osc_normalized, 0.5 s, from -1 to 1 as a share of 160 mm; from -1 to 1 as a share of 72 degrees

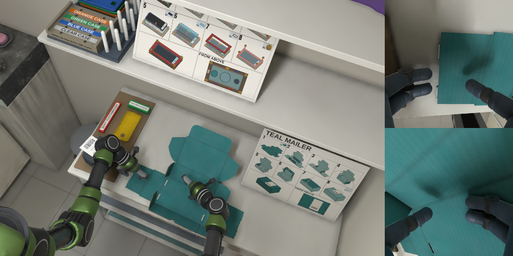R 583 -3 20, 30 39 -87, -33 -81 -48, 43, tips 0 -31 129, 12 30 130, -12 29 132. L 536 242 16, -1 -12 -99, -3 -99 12, 44, tips 0 31 130, 12 -30 131, -12 -30 131. Base. Camera 100 -142 1407, 48 15 -87, 39 -92 5

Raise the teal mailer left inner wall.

[0.000, 0.000, 0.000, 0.000, 0.000, 0.000, 0.23, 0.000, 0.000, 0.000, 0.000, 0.000, 0.000, 0.000, 0.000, 0.000, 0.010, -0.035, -0.073, 0.002, -0.006, 0.000, 0.25, 0.000, 0.013, 0.003, 0.000, -0.007, 0.000, 0.000, -0.012, -0.001, 0.000, 0.000, 0.000]
